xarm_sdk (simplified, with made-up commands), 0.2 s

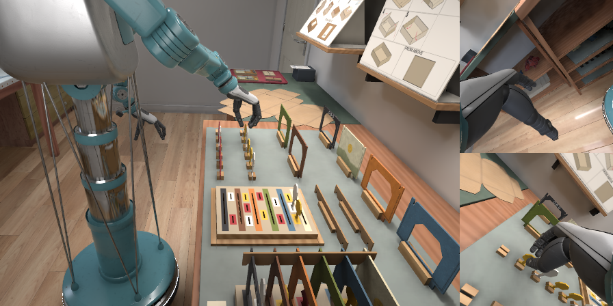R 483 -31 922, 6 -1 -100, 98 -16 6, 14, tips 15 33 125, 21 61 125, 4 62 125. L 144 310 718, -1 0 -100, -100 0 1, 96, tips 15 12 123, 21 -106 124, 4 -106 125. Base. Camera 211 -911 1317, 21 85 -49, 98 -21 5
right.set_servo_cartesian([482.7, -30.6, 921.6, 176.7, 0.0, 80.5])
right.set_gripper_position(123)
right.move_thumb(15.2, 32.6, 124.6)
right.move_index(20.9, 61.3, 125.2)
right.move_middle(3.6, 61.8, 125.4)
left.set_servo_cartesian([144.4, 309.8, 717.5, 179.3, 0.0, -90.1])
left.set_gripper_position(850)
left.move_thumb(15.2, 12.0, 123.1)
left.move_index(21.2, -105.7, 124.2)
left.move_middle(4.1, -106.2, 125.3)
base.move(0.0, 0.0, 0.0)

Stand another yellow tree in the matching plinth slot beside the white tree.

right.set_servo_cartesian([482.7, -30.6, 911.7, 176.6, -0.1, 80.6])
right.set_gripper_position(124)
right.move_thumb(15.2, 31.8, 124.6)
right.move_middle(3.6, 61.4, 125.3)
base.move(0.0, -0.1, 0.0)
